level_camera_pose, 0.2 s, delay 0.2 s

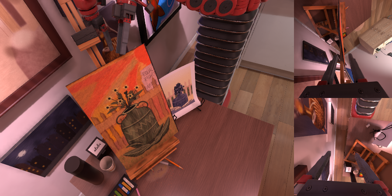R -259 434 642, 0 100 0, 85 0 -53, 80. L -139 344 469, -27 74 -61, 52 -42 -74, 35. Camera 853, -11 80 60, 99 14 0
R435608410500600500585500447080 L465586367473574439552458426035

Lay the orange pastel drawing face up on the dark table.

R435609410500600500585500447080 L462595360
